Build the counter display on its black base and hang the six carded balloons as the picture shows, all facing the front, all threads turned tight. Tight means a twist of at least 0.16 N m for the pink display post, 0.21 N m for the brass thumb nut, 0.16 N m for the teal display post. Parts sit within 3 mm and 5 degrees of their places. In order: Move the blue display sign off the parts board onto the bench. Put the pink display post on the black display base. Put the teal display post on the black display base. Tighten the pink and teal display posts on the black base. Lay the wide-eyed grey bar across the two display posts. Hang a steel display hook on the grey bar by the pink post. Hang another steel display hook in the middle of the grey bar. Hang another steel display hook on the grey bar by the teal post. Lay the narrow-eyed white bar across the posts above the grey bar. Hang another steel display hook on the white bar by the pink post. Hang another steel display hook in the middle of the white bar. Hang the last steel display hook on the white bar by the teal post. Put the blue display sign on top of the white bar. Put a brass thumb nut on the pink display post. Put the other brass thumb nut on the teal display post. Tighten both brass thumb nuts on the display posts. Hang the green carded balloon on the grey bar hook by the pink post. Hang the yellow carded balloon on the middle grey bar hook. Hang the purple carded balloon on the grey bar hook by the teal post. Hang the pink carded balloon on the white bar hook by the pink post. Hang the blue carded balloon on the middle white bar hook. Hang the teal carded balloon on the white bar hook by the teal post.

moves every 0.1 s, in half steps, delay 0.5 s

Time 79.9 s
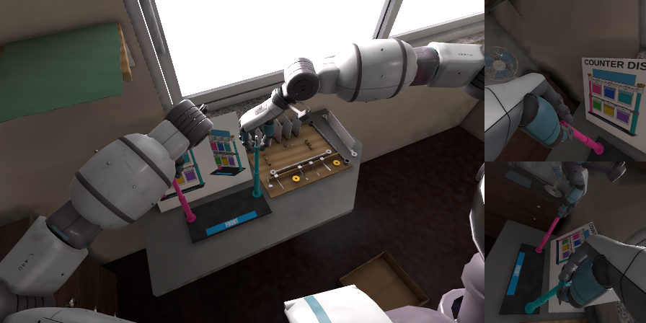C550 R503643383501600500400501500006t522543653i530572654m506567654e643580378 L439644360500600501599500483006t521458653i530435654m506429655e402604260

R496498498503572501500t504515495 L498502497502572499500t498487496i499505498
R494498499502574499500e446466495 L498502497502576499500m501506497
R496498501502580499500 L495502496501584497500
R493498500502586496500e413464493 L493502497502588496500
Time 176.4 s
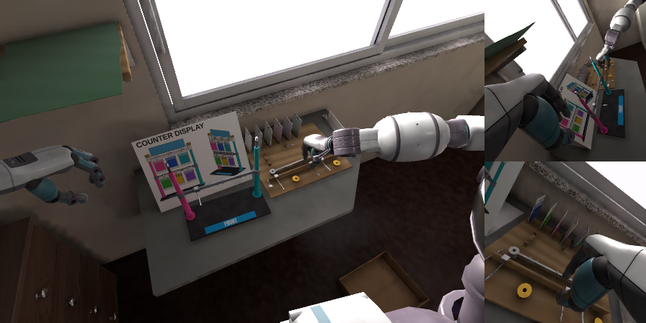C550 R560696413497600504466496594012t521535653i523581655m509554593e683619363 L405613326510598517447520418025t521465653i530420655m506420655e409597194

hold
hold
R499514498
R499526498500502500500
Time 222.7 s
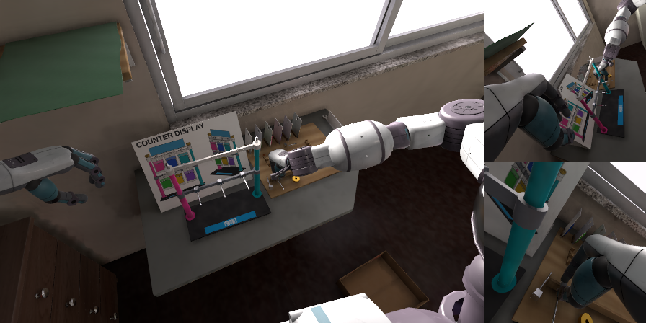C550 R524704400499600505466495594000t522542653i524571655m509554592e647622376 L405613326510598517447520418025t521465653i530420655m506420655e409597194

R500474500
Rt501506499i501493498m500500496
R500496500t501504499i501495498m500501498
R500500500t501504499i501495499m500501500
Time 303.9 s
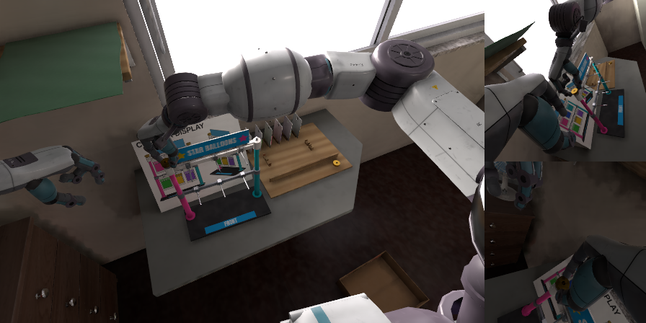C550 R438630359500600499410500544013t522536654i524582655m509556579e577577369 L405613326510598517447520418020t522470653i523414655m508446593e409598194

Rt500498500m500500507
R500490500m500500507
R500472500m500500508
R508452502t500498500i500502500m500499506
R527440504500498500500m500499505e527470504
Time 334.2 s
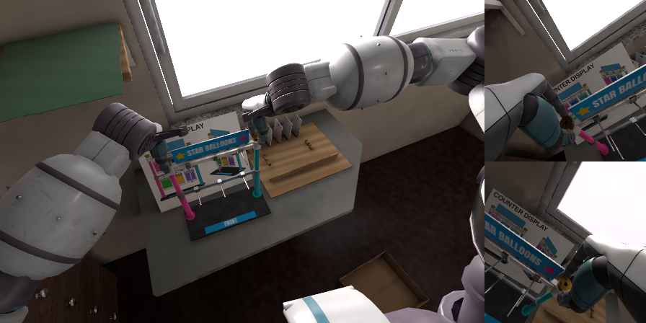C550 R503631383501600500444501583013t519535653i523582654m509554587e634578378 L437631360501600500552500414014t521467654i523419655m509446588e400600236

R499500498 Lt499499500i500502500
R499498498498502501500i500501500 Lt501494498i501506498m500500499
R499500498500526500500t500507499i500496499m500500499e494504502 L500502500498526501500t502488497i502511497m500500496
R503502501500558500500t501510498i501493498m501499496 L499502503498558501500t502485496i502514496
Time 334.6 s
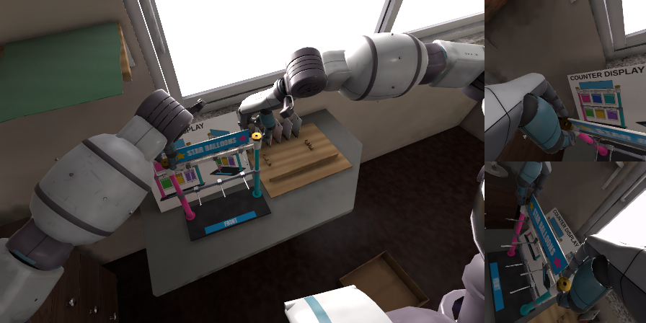C550 R503631383501600501408500539014t521534653i523582654m508554591e643583378 L438631361501600502590500456014t522467653i523419655m508446591e401602253

R501500497500582500500t501507499i501494499 L497500499500582500500m500500496
R499498496502594499500t502507498i501494498m500500496 L496500498502594499500t501486496i502513496m500500496
R498500497502596499500t502508498i501493498m500500496e424454498 L496502501503598498500
R498500497502594499500t503509498i501491498m500500496 L497502502502596496500m501500496
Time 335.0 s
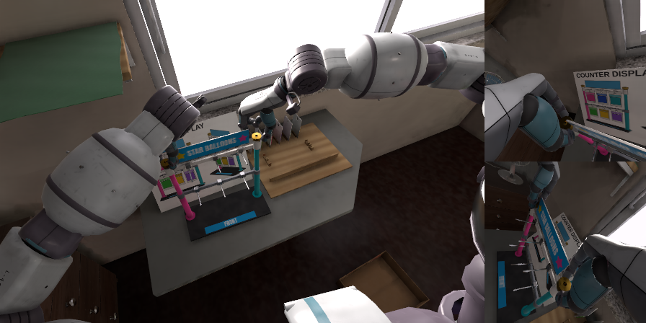C550 R503631383500600500409500542013t521534653i523581654m508554593e643583378 L438631361500600500589500454012t521465653i523421655m508446591e401603253

R497498499503582498500t502506499i501494499m500500498 L497500502502582496500t500491498i501508498m500500498
R497500499503548498500t501501500i500499500m500500502 L497500502503548498500t500498500i500502500m500500501
R496500501503506498500t500499500i500501500 L496500501503506498500t499500500i500499500
R498500501502460499500e531500499 L500500500502458499500t499500500i500499500m500500502
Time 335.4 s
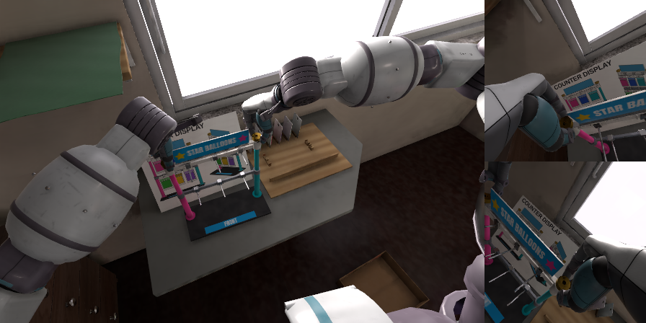C550 R504631383500600499450501587010t520536653i523580654m509554587e634577378 L437631361498600499545499411011t523465653i524422655m508446586e400600236

R497500502501426497500t501499500i500501500 L502500499501426497500t499500500i500499500
R499500503500408500500i500501500 L504500499500408500500t500501500i500499500
R499500503498404501500e578540501 L503500501500404500500t501502500i500498500e498512583
R499500503498408501500t501500500e565524497 L503500501499406503500t501502499i499498499
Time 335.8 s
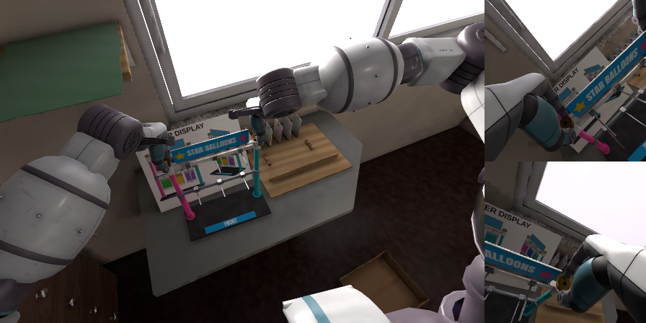C550 R504631383499600500483500599012t518535653i523580654m509554587e624574378 L437631361499600500511500401013t524466653i524421655m509446586e400599230

R499498503498414504500t502500500i499501500m500500504e548522496 L502496499498412504500t499499500i499500500m500500504
R498498501498436504500i500498500m500501505 L502498499498436504500t498495500i500504500m500500507
Ri500497500 Lt498496500i500503500
R497500499498492501500 Lt499495500i500505500
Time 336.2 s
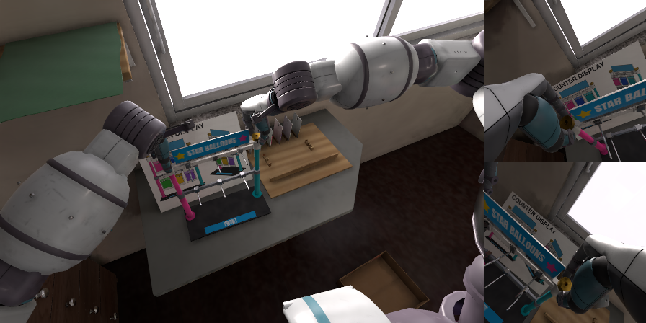C550 R503631383502600501432501573014t519534653i523582654m509554588e637579378 L437631361501600500564499424015t523468653i524419655m509446586e400601240

Ri500501500 Lt501497499i500504499
R501500497500522500500t501506499i501496499m500500499e498502501 L499500498498522501500t501491498i501508498m500500497
R503500501500556500500t501509498i501494498m500499496 L498502501500554500500t502486496i502513496m500501496
R502500499500580500500t501507499i501494499 L497502499500580500500i502513496
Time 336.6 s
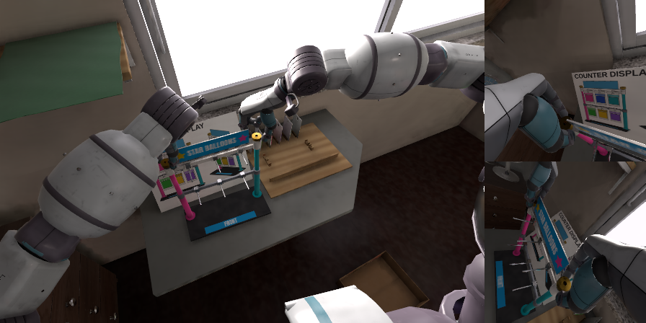C550 R503631383501600501407500537014t521534653i523581655m509554592e643582378 L438631361500600501591500459013t521466653i523420655m509446592e401602254

R498498497500592500500t501507499i501493499m500500496 L496500498502592499500t501486497m500500496
R498500497502596499500t502508498i501493498m500500496e425460500 L497502499501598497500i502513497m500500496
R498500497503596498500t503509498i501491498m500500496 L497502502502596496500m500500496
R499500498503586498500t504511497i501490497m500500496e413464496 L497502502502584496500m500500496
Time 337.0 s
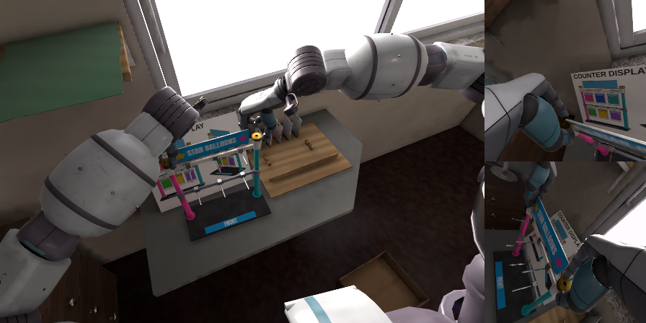C550 R504631384501600500414501552012t521535653i523580654m509555591e642582378 L438631361499600500583500444011t522465653i523422655m509446591e400602250

R497500499503552498500t504512497i501489497m500500496 L496502501503552498500
R496498501503520498500m500500496 Lm500500496
Rt504513497i502488497m500500496
Lm500500497
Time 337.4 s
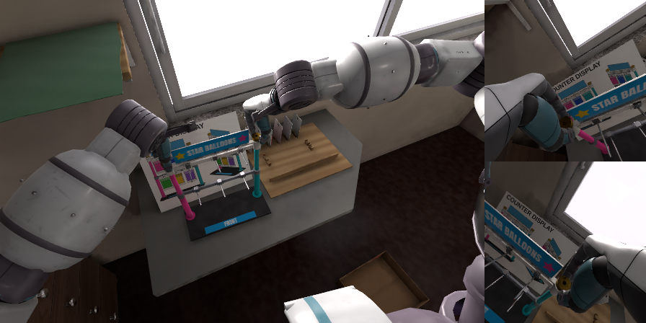C550 R504631383499600499464501593011t519536653i524579654m509554586e630576378 L437631361499600498531499405010t523465653i523422655m509446586e400599233

Rt503509498i501492498 Lt499490497i501509497
Rt501503499i500498499m500500501 Lt500497499i501502499m500500501
R497500502500492500500t500499500i500501500m500500502 L496502501500492500500t500501500i500499500
R497500502500460500500 L497502499500460500500
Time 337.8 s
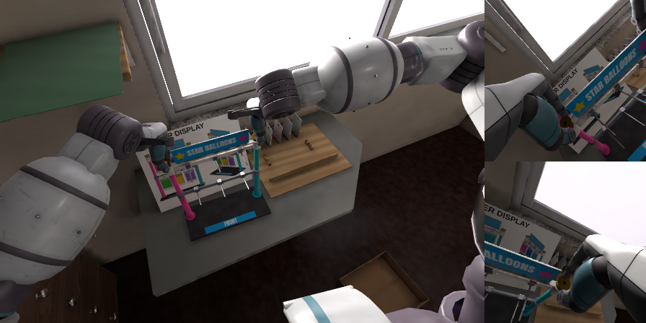C550 R504631383500600500486500599010t520536653i523579654m509554582e623573378 L437631361499600500509500400010t524465653i523422655m509446582e400599230

R497500502500428500500t501500500i500501500e572520502 L500502500500428500500t500501500i500499500
R499498503498410501500t501500500i500501500 L504500499500410500500i500499500
R499498503498404501500t501500500e579536500 L504498499500404500500t500503500i499497500e499508585
R499500503498406501500t500499500e568526497 L503498501498406501500t500503500
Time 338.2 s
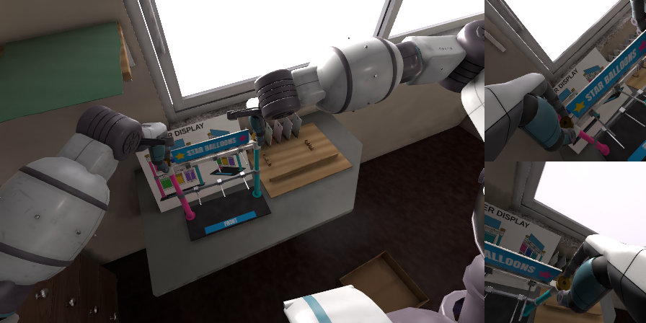C550 R504631383500600501484500599012t519535653i523580654m509554581e623573378 L437631361499600500511500401012t524466653i524421655m509446581e400599229

R498500501499412503500e551522497 L503496501499412503500t500502500m500500501
R497498502498434504500t502500500i500498500m499500511 L502500499498434504500t498495500i501505500m500499511
R498500501497466502500i500501500 L502500499498466504500t498494500i501506500
Rt502505499i501496499m500500508 L500500500497490502500t498494500i501506500
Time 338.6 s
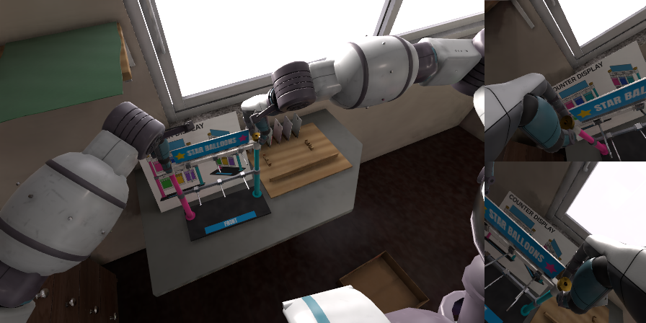C550 R503631383502600501433501574014t520534653i523582654m509554582e637578378 L437631360501600500563500422015t524468653i523419655m509446582e400601239

Rt501511498i501492498m500501498 Lt500497499i500504499
R499500498500518500500t501510498m500500496e498504501 L499500498498518501500t501492498i501508498m500500498
R500500500500550500500t501506499i500495499m500500496 L500502500498550501500t502487497i502513496m500501496
R501500497500576500500t501506499i500494499m500500496 L497502499500576500500t501486496i502515495
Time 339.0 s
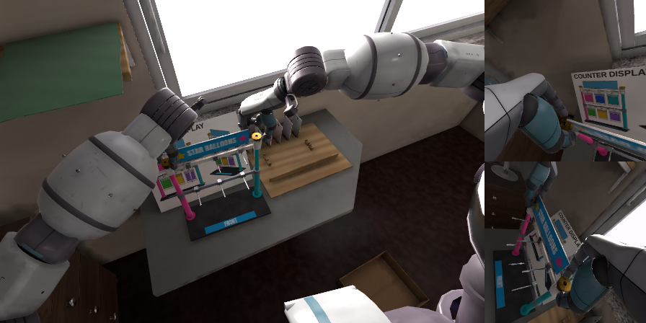C550 R503631384501600501407500537014t521533653i523581654m508554590e643582378 L437631361500600501591500458014t522467654i523420655m509446590e401603254

R501500497503590501500t502508498i501493498m500500496 L496502498502590499500t500485496i502515496m500500496
R499500498503596501500t502509498i501492498m500500496e432460500 L497502499501596497500t500485496i502514496m500500496
R499500498502596499500t503510498i502490498m500500496 L497500499501596497500m500500496
R499500498502588499500t502509498i501492498e413462496 L496500501502590496500t500488498i502512497
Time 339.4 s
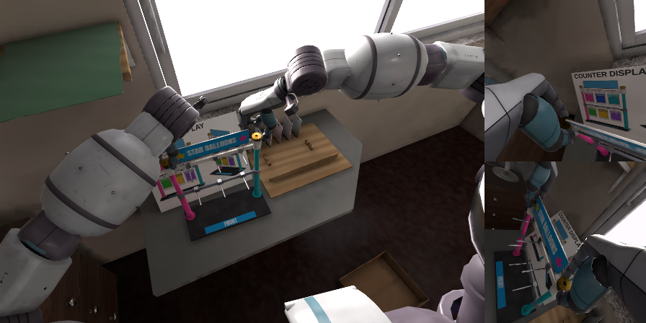C550 R503631384501600500413501550012t521535653i523580654m508554588e642582378 L438631361499600500584500446012t522466653i523422655m509445591e400602251

R497500499503558498500t501504499i500497499m500500501 L496500501505558497500t500496499i501504499m500500501
R497498499502520496500t501500500i499501500 L496500501505520497500t499500500i500499500m500500502
R498500501501474497500t501499500i500501500 L498502501501472497500t499500500
R497500502501434497500t501499500i500501500m500500501 L500500500499434498500t499501500m500500501
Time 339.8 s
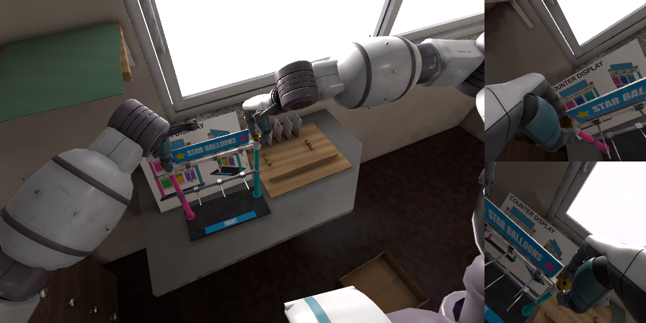C550 R504631383499600499461500592011t520536652i523580654m509554583e631575378 L437631361498600498534499406011t523465653i523422655m509446586e400600234

R499500503500412500500e579528502 L503500501500412500500i500499500
R499500503498404501500 L504498499501404502500t500502500i499498500
R499500503499406503500e571526498 L504498499501406502500t501502499e502512595
R499502503499410503500e555520496 L503498501499410503500m500500501
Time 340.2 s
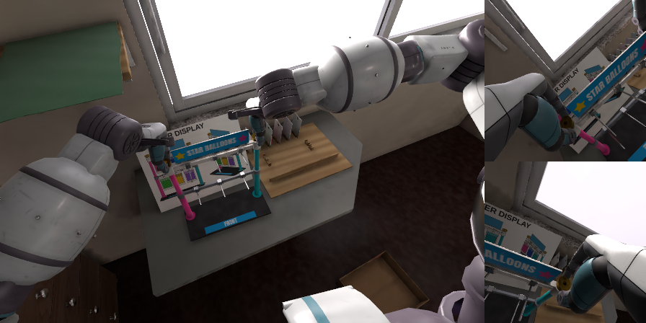C550 R504631383500600500478500598013t519535653i523582654m509554584e625573378 L437632361500600500517500402013t524466653i523420655m509446587e400599230

R499498503498428504500t502501500m500500509 L500498500498426504500t499495500i501505500m499500506
R498498501497460502500t502507499i501495499m500500506 L502500499497460502500t498496501i501507500
Rt502512498i501490498m500500501
Rt501513497i501489497m500500496 Lt500497499i501505498
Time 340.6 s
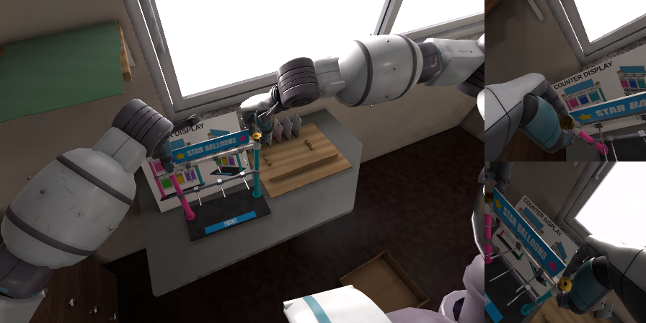C550 R503631383502600501424501565014t520534653i523582654m509554584e639579378 L437631360501600501573500431016t523469653i523418655m509446587e400602243

R499498498500512500500t501513497i501489497m500500496e498506501 L499500498498512501500t501492498i501510497m500500497
R500500500500542500500m500500496 L500500500498542501500t501486496i502515495m501501496
R502500499500570500500m500500496 L500500500500570500500
R502500496501588502500m500500496 L498500497502588499500t501485496i502515495m500500496
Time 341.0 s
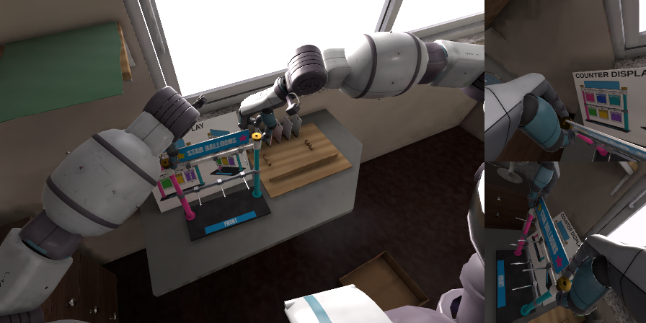C550 R503631383501600500407501536011t521535653i524580654m509554590e643581378 L437631361500600501591500459014t522467654i523421656m508446593e401603254

R499498496503596501500m500500496 L496500498502596499500i502515496m500500496
R500500500502598499500e420458499 L498500501502596499500m500500496
R500500500502594496500t502511498i501490498 L497500502502592496500t499488497i502514496
R500498500502566496500t501505499i500496499 L496500501504566495500t500494499i501506499m500500499
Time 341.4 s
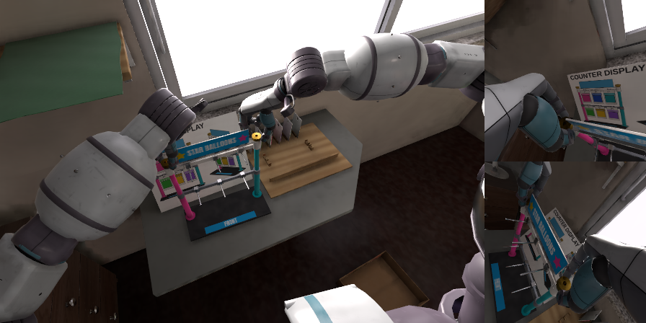C550 R504631383500600499419501559011t521536653i523580654m509554584e641580378 L437631361499600499578500437011t522466653i523422655m509447589e400602247

Rt500500499i500501500m500500502 Lt501500500i500499500m500500502
R499500503502482499500t500499500 L500500500502482499500t499500500
R501500502502442499500i500501500e553508500 L502500499500440500500t499501500i500499500
R501500502500416500500t501500500 L504500499500414500500i500499500e495506547
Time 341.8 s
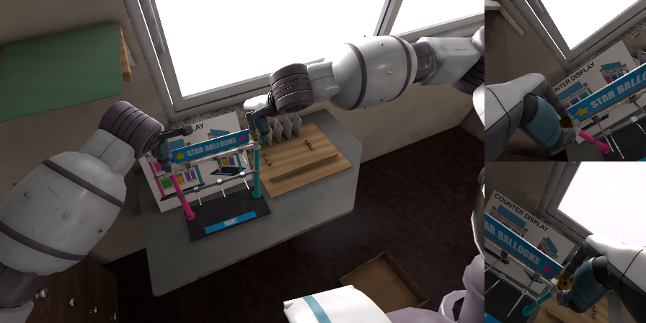C550 R504631383499600499473501596011t520536653i523580654m509554580e627573378 L437631361498600498522499403011t524465653i523422655m509446585e400600232

R499500503500404500500 L503500501500404500500t500502500i499499500
R499500503498404501500e572536500 L503498501501404502500t500503499i499498499
R499502503498410501500e557528498 L502502499498410501500
R498498504498422504500t501502500m500500510 L502498499497422502500t498497500i501505500m500499506
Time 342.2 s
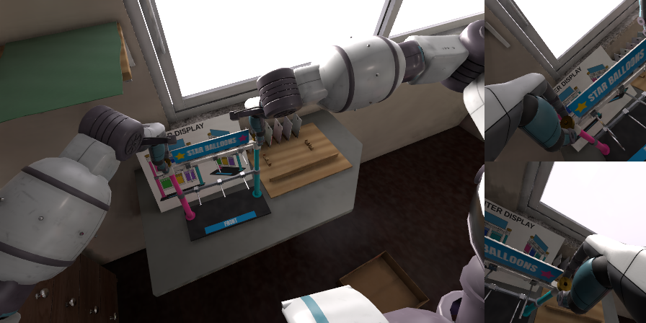C550 R503631383500600500467500595013t520534653i523581654m509554582e628573378 L437631361500600500528500404014t524467653i523420655m509446587e400600231

R498498501498452504500t502507499i501494499m500500508 L502498499497452502500i501504500
Rt502512498i501489498m500501502 Li500505500
Rt501513497i501489497m500500496 Lt499499500i500500499
R499500498500508500500t501513497i502489497 L499500498498510501500t500495499i501507498m500500499
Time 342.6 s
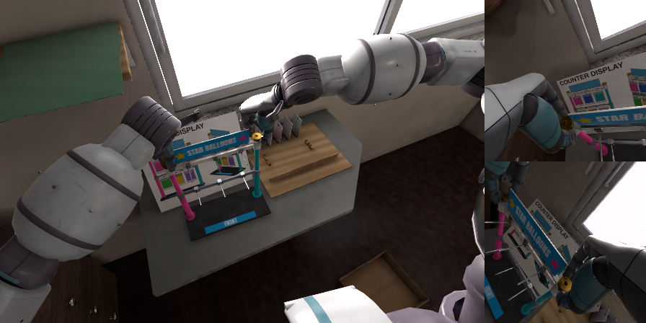C550 R503631383502600501417501555014t520534653i523582654m509554582e641578378 L437631360501600501581500441017t523470653i523418655m509446587e400602247

R500500500500536500500t501509498i501493498m500500496e488494501 L498502501498538501500t501490498i502513497m500501496
R502500499500566500500t500505499i500497500m500500496 L498502501500566500500t501487497i502517496
R501500497500586500500t501507499m500500496 L499500498502584499500t501487497i502515496m500500496
R499500498502594499500t501508499i501494499m500500496e440456500 L499500498502594499500t500486497m500500496
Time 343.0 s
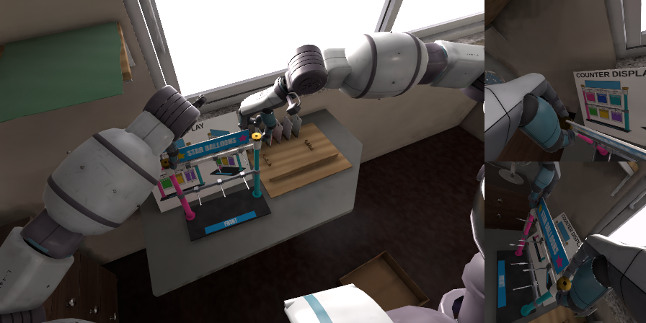C550 R503631383500600500407500536011t522536653i523579654m509554587e644582378 L437631360500600501591500459014t522467653i523420655m509446593e401604255

R500502500502596499500t501509498i501492498m500501497 L497502499502596499500m500500496
R500500500503594498500t502510497i501490497e411460497 L498502501502594496500m500500496
R500500500503574498500t502513497i501489497m500501499 L497502502502572496500
R500500500503538498500t503513497i502489497m500501499 L496500501503538498500m500500496
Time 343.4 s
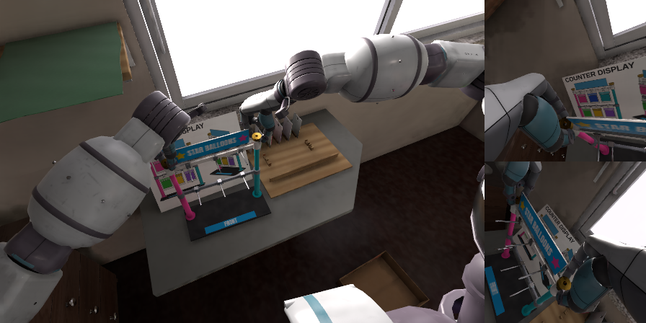C550 R504631383500600500422500563011t521536653i523580654m509554583e642580378 L437631361499600499574500433011t522466653i523423655m509446589e400603248

R501502502501512497500t503514497i502488497 L497500499503512498500
R501500502501502497500 Lt499486496m500500496
Rt502510498i501492498
Rt501505499i500496499 L497502499t499493498i501507498m500500499
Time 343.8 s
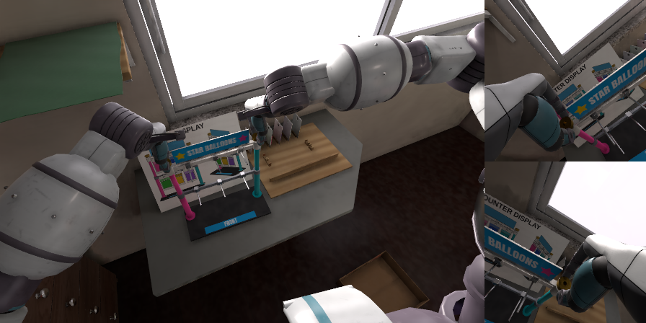C550 R504631383499600500481500598011t520536653i523579654m509555579e625572378 L437631361499600499514499401011t523466653i523423655m509446584e400599231

Rt500501500i500500499 L498502501500498500500t500500501i500501500m500500502
R499502503500480500500t500500499i500501500 L498502501500480500500t500501500i500499500
R498502501500446500500t500499500e556508501 L500502500499446498500
R499500503500418500500i500501500 L502500499499418498500t500500499i500499500e496510548
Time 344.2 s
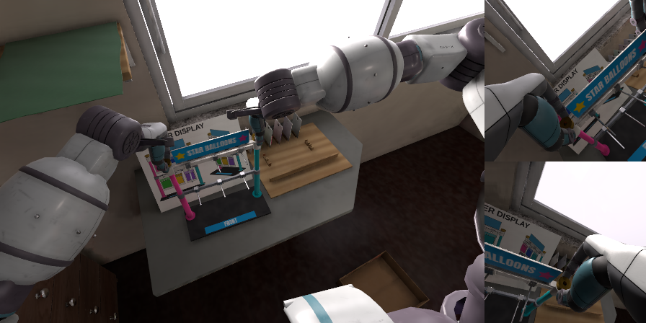C550 R504631383500600500486500599011t521536653i524579654m509556579e622572378 L437631361499600500509500400011t523466653i523423655m509446580e400599229

R502500503498406501500t500499500i500501500 L504498499498406501500t500501500
R501496504498404501500t500499500i500502500 L504494499499404503500t501503500i500497499
R499502503498410501500t500499499e559530499 L504502499498410504500t500504500i499497499e501516598
R497500502498418504500t501502500m500498511 L502500499498420504500t499498500i500501500m499500510
